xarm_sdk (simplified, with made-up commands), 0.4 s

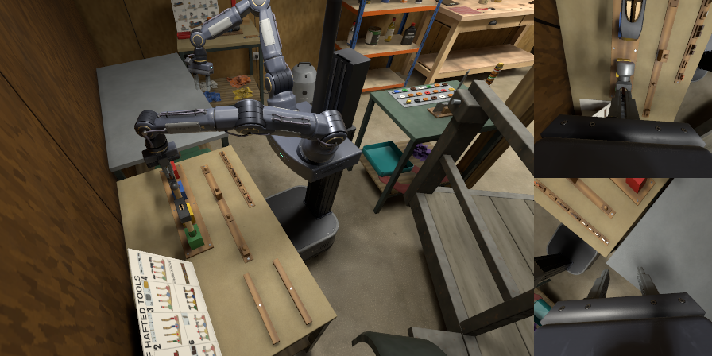R 373 -429 1080, 13 12 -98, 71 -71 0, 49. L 658 44 1038, 0 1 -100, -100 -1 0, 5. Base. Camera 622 800 1746, -30 -60 -74, -89 45 -1
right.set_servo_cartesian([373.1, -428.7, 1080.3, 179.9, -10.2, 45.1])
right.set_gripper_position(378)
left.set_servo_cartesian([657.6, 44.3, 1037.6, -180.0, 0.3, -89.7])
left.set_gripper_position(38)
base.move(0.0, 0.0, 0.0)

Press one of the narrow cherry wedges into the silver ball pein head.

right.set_servo_cartesian([373.4, -428.7, 1080.1, 179.9, -10.2, 45.1])
left.set_servo_cartesian([657.5, 44.9, 1022.4, -180.2, 0.4, -89.7])
left.set_gripper_position(0)
base.move(-0.1, 0.0, 0.0)
